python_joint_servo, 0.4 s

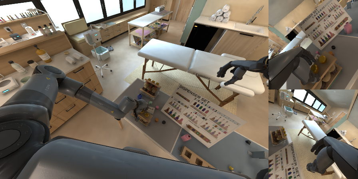R joints 56 117 -60 127 89 -43 32, 522 -388 1316, 0 1 -100, 100 9 0, 40, tips 16 19 124, 26 75 124, 6 75 125, -13 40 67. L joints 65 53 -111 122 5 -41 84, 406 4 1026, -1 0 -100, -72 70 0, 43, tips 17 -17 124, 26 -76 125, 6 -76 125, -13 -40 66. Torso joints 902. Base. Camera 124 13 1649, 60 10 -79, 17 -99 0
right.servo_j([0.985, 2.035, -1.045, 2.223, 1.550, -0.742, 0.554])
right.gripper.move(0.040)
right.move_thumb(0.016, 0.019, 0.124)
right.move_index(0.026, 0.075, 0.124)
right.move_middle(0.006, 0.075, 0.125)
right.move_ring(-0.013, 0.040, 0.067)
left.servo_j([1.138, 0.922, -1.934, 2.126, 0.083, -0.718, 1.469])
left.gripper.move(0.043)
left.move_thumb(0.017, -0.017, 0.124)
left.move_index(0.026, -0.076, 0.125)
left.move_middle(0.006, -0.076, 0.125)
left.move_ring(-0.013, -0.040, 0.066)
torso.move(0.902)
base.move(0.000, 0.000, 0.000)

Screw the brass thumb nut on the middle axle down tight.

right.servo_j([0.984, 2.035, -1.045, 2.223, 1.547, -0.742, 0.555])
right.move_index(0.027, 0.076, 0.124)
right.move_middle(0.006, 0.075, 0.124)
left.servo_j([0.926, 0.703, -1.755, 2.118, 0.133, -1.455, 1.971])
left.gripper.move(0.033)
left.move_thumb(0.017, -0.022, 0.124)
left.move_index(0.026, -0.071, 0.125)
left.move_middle(0.006, -0.072, 0.125)
